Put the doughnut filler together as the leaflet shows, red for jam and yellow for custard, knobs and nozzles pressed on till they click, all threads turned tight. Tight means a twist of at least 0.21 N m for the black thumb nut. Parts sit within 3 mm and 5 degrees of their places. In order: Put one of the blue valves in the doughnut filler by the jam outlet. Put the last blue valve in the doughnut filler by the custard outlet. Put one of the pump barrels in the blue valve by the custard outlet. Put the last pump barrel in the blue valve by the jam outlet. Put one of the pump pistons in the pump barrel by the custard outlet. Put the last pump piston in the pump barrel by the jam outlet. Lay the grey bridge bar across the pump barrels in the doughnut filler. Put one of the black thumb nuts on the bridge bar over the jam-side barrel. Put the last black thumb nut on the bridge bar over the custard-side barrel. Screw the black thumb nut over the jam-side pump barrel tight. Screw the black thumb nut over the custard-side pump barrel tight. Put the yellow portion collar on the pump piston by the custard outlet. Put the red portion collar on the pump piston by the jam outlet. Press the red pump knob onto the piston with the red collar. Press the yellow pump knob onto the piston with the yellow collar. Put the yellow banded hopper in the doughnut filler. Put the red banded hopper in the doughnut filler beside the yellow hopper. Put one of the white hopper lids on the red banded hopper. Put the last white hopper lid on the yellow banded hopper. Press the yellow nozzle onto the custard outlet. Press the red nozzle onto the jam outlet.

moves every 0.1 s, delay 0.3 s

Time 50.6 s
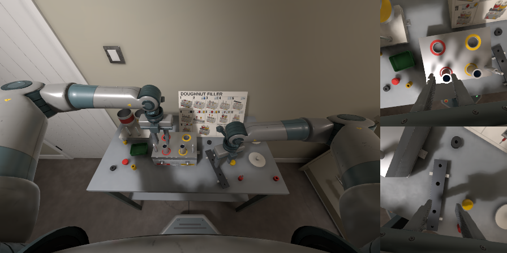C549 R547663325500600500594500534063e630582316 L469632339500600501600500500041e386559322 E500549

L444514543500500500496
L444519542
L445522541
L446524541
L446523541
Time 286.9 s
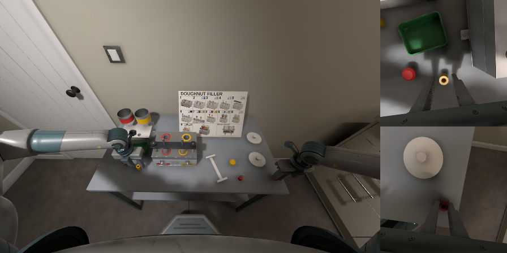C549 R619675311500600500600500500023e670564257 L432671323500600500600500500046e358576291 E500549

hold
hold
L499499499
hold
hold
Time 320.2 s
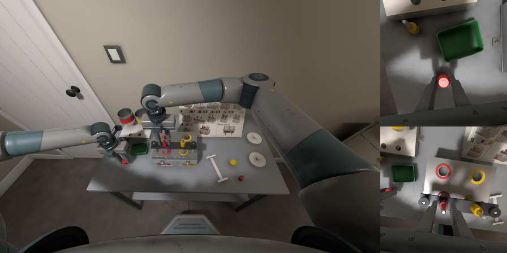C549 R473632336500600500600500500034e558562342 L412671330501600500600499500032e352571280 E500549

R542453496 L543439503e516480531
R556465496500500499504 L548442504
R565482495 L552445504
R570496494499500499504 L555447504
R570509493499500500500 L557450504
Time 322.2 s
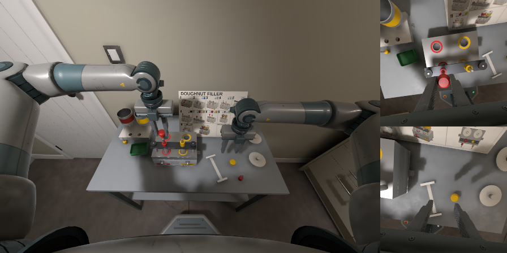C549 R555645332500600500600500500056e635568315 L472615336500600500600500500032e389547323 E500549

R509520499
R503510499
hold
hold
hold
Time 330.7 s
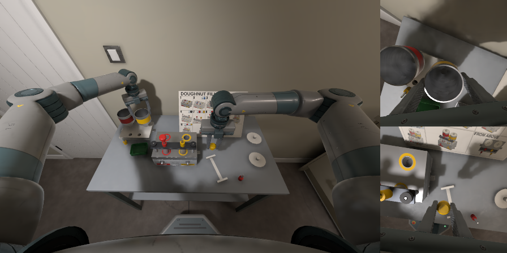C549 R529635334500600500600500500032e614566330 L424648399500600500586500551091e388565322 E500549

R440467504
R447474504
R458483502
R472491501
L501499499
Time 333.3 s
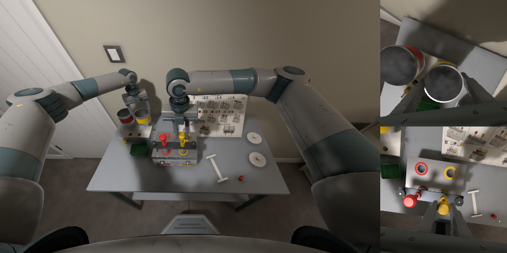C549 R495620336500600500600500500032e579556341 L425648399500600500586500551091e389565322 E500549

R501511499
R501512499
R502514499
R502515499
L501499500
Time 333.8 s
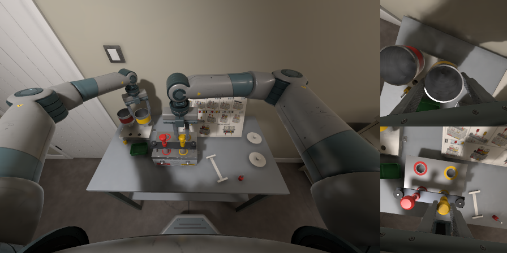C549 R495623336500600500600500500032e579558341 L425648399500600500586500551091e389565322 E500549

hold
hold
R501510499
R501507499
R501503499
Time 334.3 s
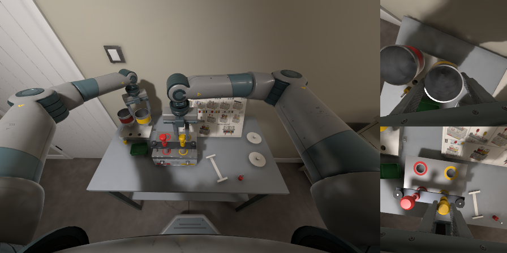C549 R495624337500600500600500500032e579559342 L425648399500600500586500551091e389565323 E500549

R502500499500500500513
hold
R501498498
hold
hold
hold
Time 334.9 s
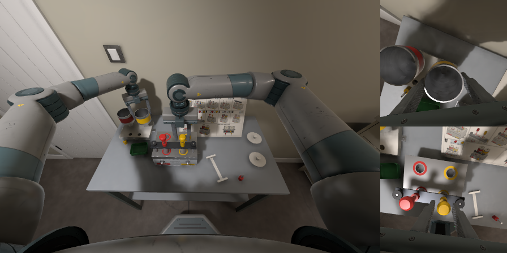C549 R495624336500600500600500500045e579559341 L425647399500600499586500551091e389565323 E500549

hold
R501492499 L501491499
R503484499 L502482498
R512473499 L507469495501502500500
R526469498 L515460491501504500500
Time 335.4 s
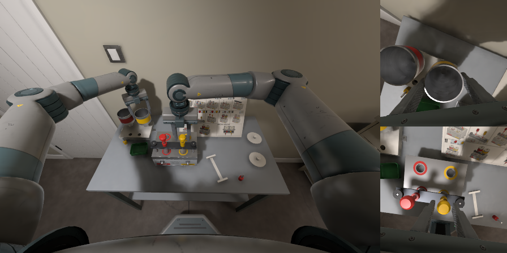C549 R495623336500600500600500500045e579558341 L425648399500600500586500551091e389565322 E500549

R543478499 L530455483500507500500
R557492499 L544455476500510500500
R565506499 L554459470500512500500
R568515499 L558463467500512500500
R568519498e566512474 L560467466499512500500e514483510
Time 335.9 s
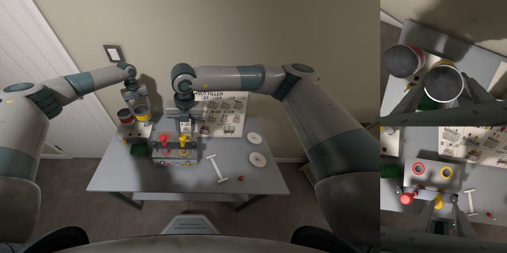C549 R501615336500600500600500500045e586553340 L429637397500600501588500548091e388560322 E500549

R567522498e565514470 L561470465499512500500e519483511
R567524498e564514466 L562472465499512500500
R566525498e562515463 L562473464500512500500
R566526498e559514460 L563475464500512500500
R565527498e555513458 L563477463500512500500
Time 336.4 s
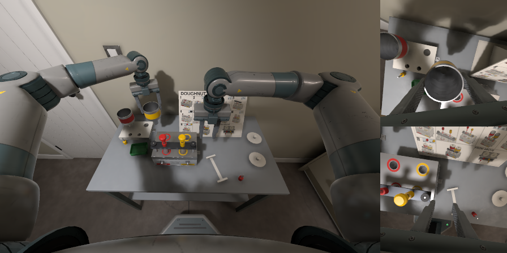C549 R526620337500600500600500501045e611557332 L450623385500600501594500533090e390552324 E500549

R564527499e552513456 L564481463500512500500
R563528499500500500503e547511455 L564484463500512499500
R563529499e545509453 L563492463500512499500
R563530499 L559499465499512499500
R562530499 L546509473499510500500
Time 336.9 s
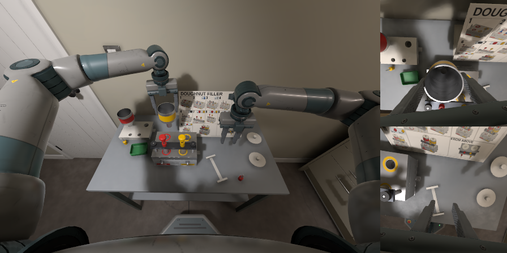C549 R552631337500600500600500501045e634562316 L475614372499600501599501517090e401547330 E500549

R562531499 L530514482500507500500
R561532499 L514513490500504500500
R560533498 L505507495
R558534498
R554534499
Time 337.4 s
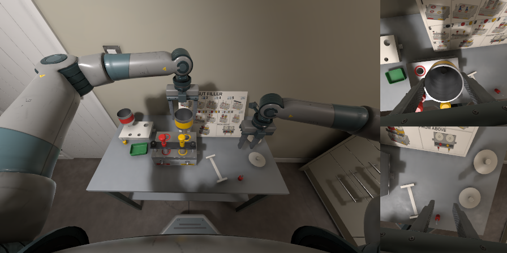C549 R576643338499600500600501501048e651566298 L496615361499600501600501502090e415547335 E500549

R543530499
R530524499
R516514499
hold
hold
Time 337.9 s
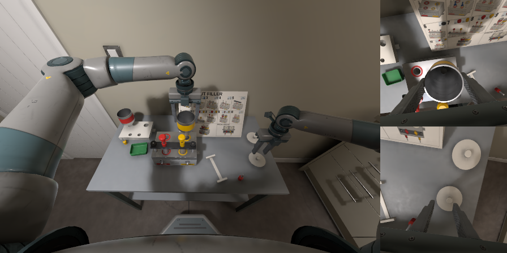C549 R599657338499600499600501501048e660568283 L498617360500600501600500501090e416548336 E500549

hold
hold
hold
hold
R498499499 L498499499
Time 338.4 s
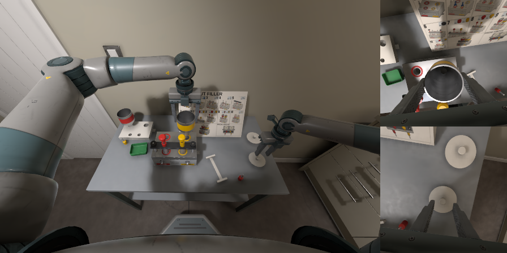C549 R603660338499600500600501500048e661569280 L498617360500600501600500501090e416548336 E500549

R497498499 L497499499
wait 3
L499498499
hold
L499499499
L499505499
L499513499
L499518499
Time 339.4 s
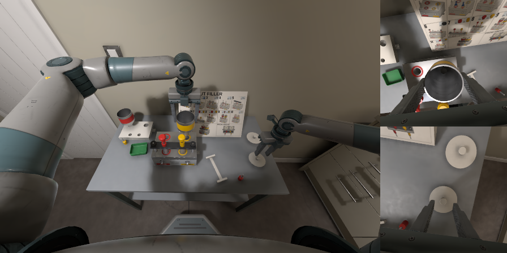C549 R603660338499600500600501500048e661569281 L498617360500600501600500501090e416548336 E500549

L499519499
L499516499
L499513499
L499515498
L499518499
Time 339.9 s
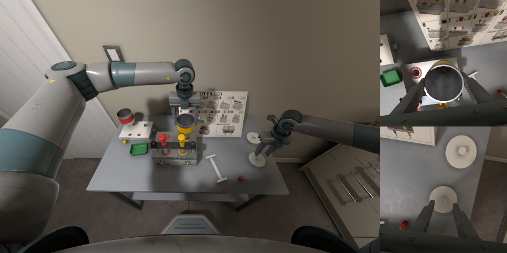C549 R603660338499600500600501500048e661569281 L498623360500600501600500501090e416551336 E500549

L499522499
L498525500
L498525501
L498521501
hold
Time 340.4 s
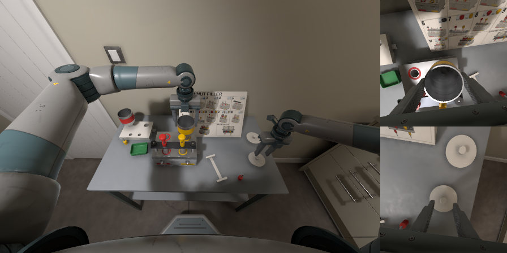C549 R603660339499600500600501500048e661569283 L498626361499600502600501501091e416554338 E500549

R499499500
hold
hold
L499511500
L499505500
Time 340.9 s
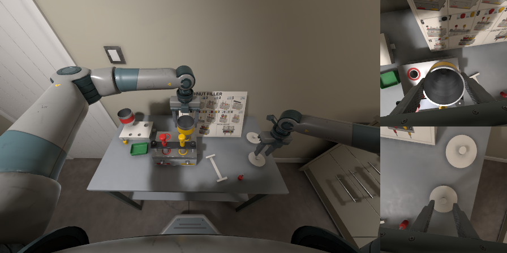C549 R603660339499600500600501500048e661569283 L498627361499600501600501501090e417555337 E500549

L499497500
L499489499
L499484499500500499500
L499479497
L498483497
hold
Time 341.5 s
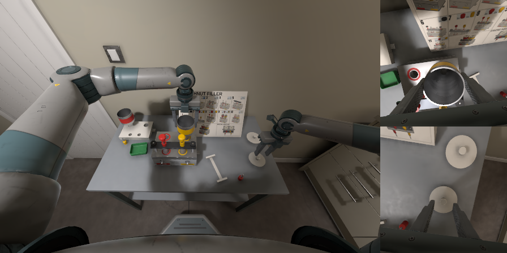C549 R602660339499600500600501500048e661569281 L498627361499600500600501501090e416555336 E500549

hold
hold
hold
hold
L500504498499500500500
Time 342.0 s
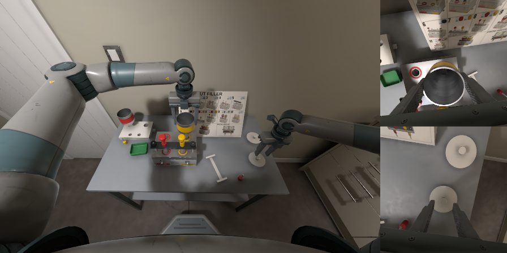C549 R603660338499600500600501500048e661569281 L497622360500600500600500501090e416552336 E500549

L500510499498500500500
L500514499497500500500
L499513500
L499511499
L499510499
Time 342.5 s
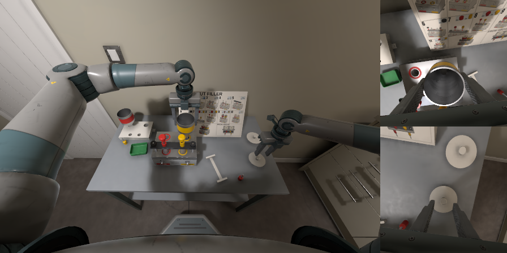C549 R602660338499600500600501500048e661569281 L498624360500600499600500501090e416553336 E500549

L499514499
L499517499
L499517499
L499513499
L499507499
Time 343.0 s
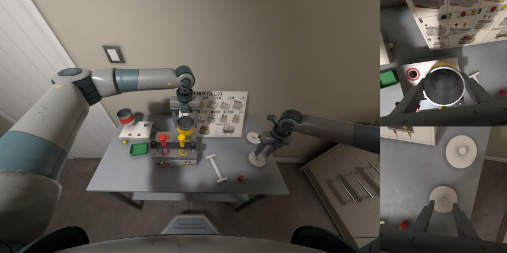C549 R602660338499600500600501500048e661569281 L498629360500600498600500501090e417556336 E500549

hold
hold
hold
L499500499500500500512
hold
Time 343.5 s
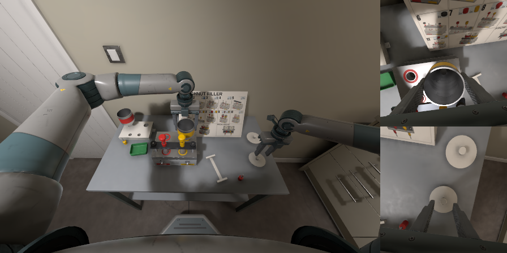C549 R603660338499600500600501500048e661569281 L498634360500600498600500501090e417559336 E500549

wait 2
L499498498
L499491498
L498481499
L493467501
Re499501502 L486457504e490473498
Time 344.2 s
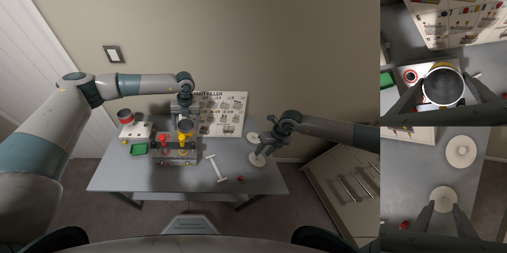C549 R602660338499600500600501500048e661569281 L498634360500600497600500501102e417559336 E500549

L469460511
L452472518
L439485523
L433494525501500500504
L431498526
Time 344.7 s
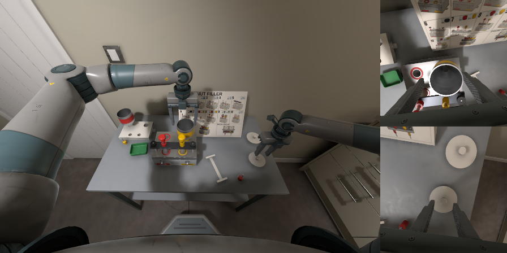C549 R602660338499600500600501500048e661569281 L494622362500600498600500501102e413552335 E500549

L431501526
L432502526
L432503526501500500503
L431504526
L431505526e472503483
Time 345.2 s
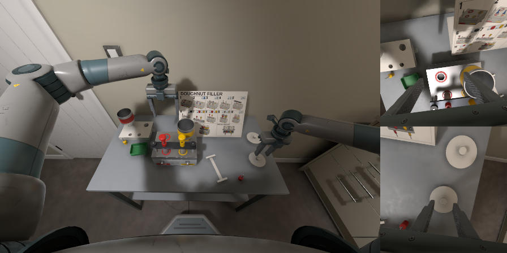C549 R603660338499600500600501500048e661569281 L469619371500600498600500500106e396551328 E500549

Re498499504 L431507526e476502484
L431508525501500501503
L432509525
L432509526
L432510526
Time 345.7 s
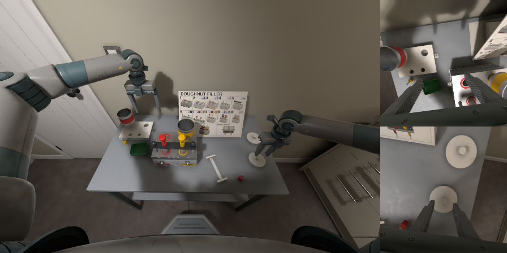C549 R603661338499600500600501500048e661569281 L443621382501600499600499500109e384552320 E500549

L433511525
L434513525501500500500
L438515523
L450516518
L465515512
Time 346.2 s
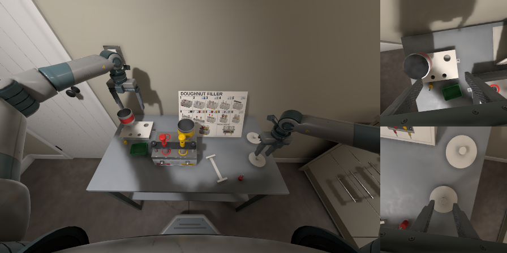C549 R603660338500600500600500500048e661568281 L416625392500600499600500500112e378554316 E500549

L480510507
hold
hold
hold
hold
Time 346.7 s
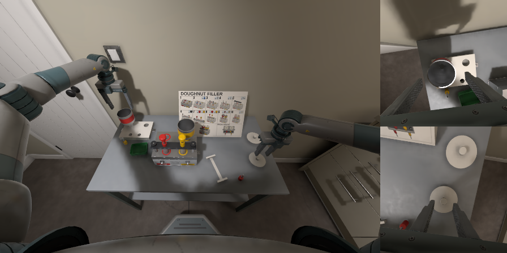C549 R603660338500600500600500500048e661568281 L397631399501600499600499500112e378557316 E500549

hold
hold
L501499499
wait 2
L501505498
L500513498
L500524498
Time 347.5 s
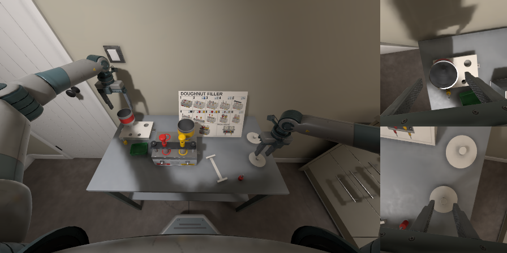C549 R603660338500600500600500500048e661568281 L397632399500600500600500500112e378558316 E500549

L499533498501500500500
L499535499
L499533499
L500524499
L500516499
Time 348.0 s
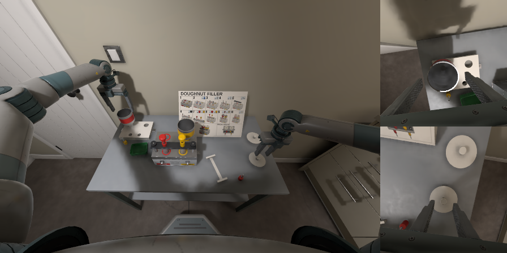C549 R603660338500600500600500500048e661568281 L397638399500600500600500500112e378561316 E500549

hold
hold
hold
L500500498500500500460
L500500498500500500460
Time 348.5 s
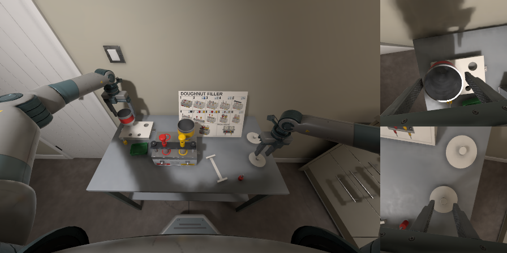C549 R603660338500600500600500500048e661568281 L396648399500600500600500500112e379566316 E500549

L500499498500500500460
L500499498500500500490
L500499499500500500490
L500499499500500500490
hold
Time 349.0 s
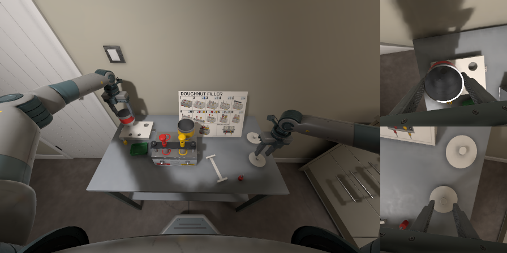C549 R603660338500600500600500500048e661568281 L397648399500600501600500500091e379566316 E500549

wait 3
L500492499
L501482498
L503469497
L509459493
L522454486e494476498
L535454478
L547459472
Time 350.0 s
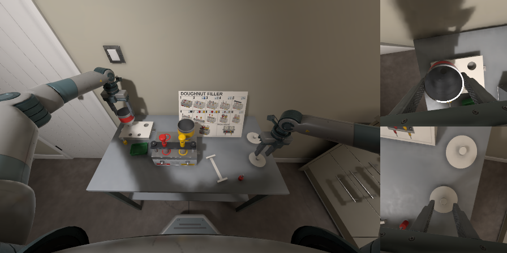C549 R603660338500600500600500500048e661568281 L397644399500600500600500500091e378564315 E500549

L554464467
L558470465
L560474464
L561477464
L561479464
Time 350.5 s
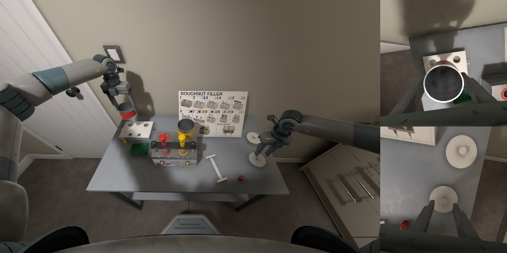C549 R603660338500600500600500500048e661568281 L410628392500600501600500500091e375555313 E500549

L562482463
L563483463e518491514
L563486462e523490517
L563488463
L562492463
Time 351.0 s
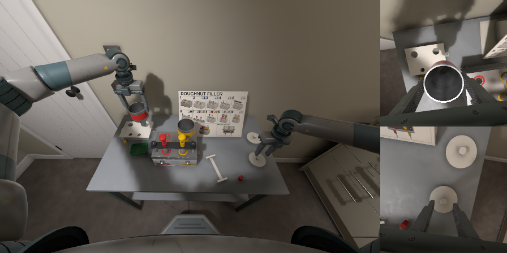C549 R603660338499600500600501500048e661568281 L434619378500600501600500500091e377551315 E500549

L559495465
L547500471
L534504479
L519505487
hold
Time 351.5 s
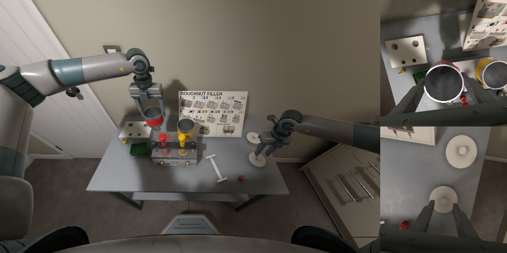C549 R603660338499600500600501500048e661568281 L459615365500600501600500500091e386548322 E500549

hold
hold
hold
R499508499 L499506499
R499517498 L498513499
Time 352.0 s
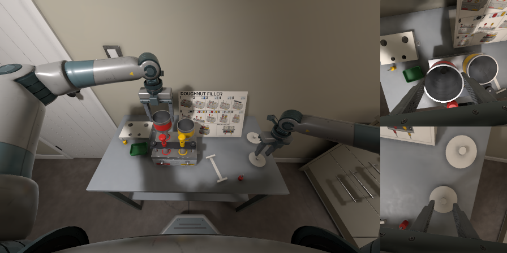C549 R603660338499600500600501500048e661568281 L468617360500600501600500500091e390549325 E500549

R498529498 L498519499
R498534498 L498519500
R498530498 L498516500
R499521499501501499500 L499513499
R499511499 L499515498
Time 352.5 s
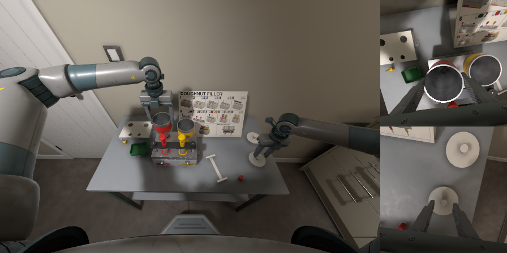C549 R602666338499600500600501500048e660570282 L468621360500600500600500500091e390551325 E500549

R499504499501500499460 L499518498
R499501499500500500460 L499519499
R499499499500500500460 L499515499
R499499499500500500490 L499509499
R500499499500500500490
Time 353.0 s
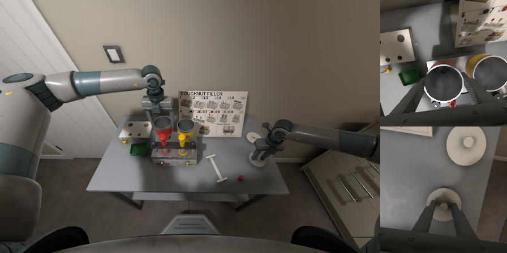C549 R602673338500600500600500500027e659574283 L468628360500600501600500500091e390555325 E500549

R500499499500500500490
hold
hold
R499499499
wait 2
R495493500 L500500499500500500511
R488486501
R474476504e493493517
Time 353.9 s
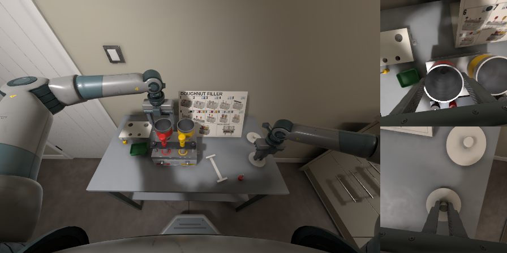C549 R602673338500600500600500500020e659574283 L468631360500600501600500500091e390557325 E500549

R459467506e487494527
R449460508 L498499499
R443457509 L498498499
R442455509 L498490499
R442455509 L499481499501499500500e501487501
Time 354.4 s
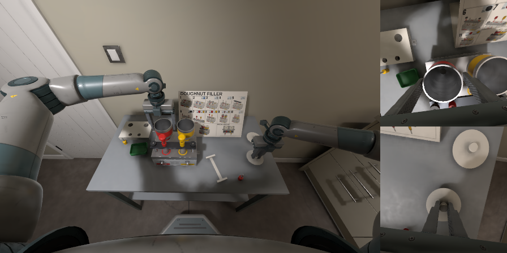C549 R596668339500600500600500500020e657572286 L468631360500600500600500500102e390558325 E500549

R442455509 L498472499501495498500
R441456509 L495468498500491496500
R441456509 L489474499500485494500
R440456509e457483546 L484483499499481492500
R440457509 L480492499499478491500
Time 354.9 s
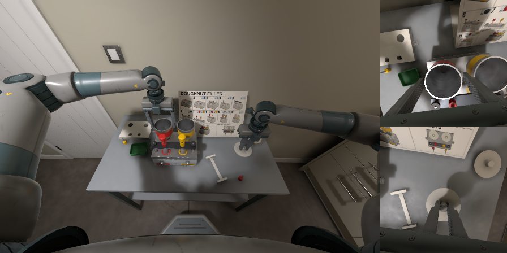C549 R574651343500600500600500500020e647570302 L468627360500600501600500501102e390554324 E500549

R439458510 L479497499499477490497
R438459510 L479500499500477490500
R438460510 L479502500500476490500
R438462509 L479502500500477490496
R438463510 L479503500499477490492
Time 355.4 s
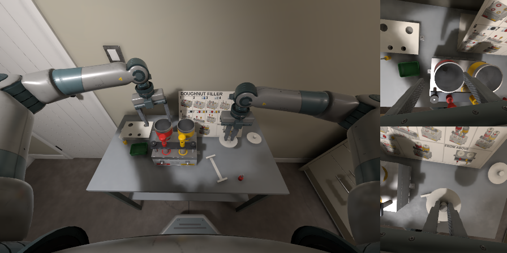C549 R551634346500600500600500500020e631564319 L463621360510599502596490526102e381553318 E500549

R436465509 L479503500499477490500
R435467510 L480503501500476490495
R434470510 L480504501500476491500
R433473511 L480504501500477491496
R432478511 L479504501499477490500
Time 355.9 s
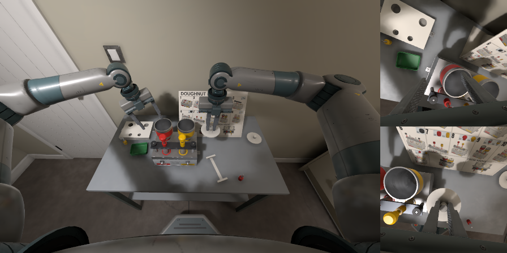C549 R526620350501600500600499500020e609557333 L454622360522597506581478555091e369557307 E500549

R431482511 L480505501500477490495e479506472
R430490511 L480505501500477490500e480505472
R431497511 L480505501500477490495
R433507511 L480505501500477490500
R437515510 L480505502499476490496
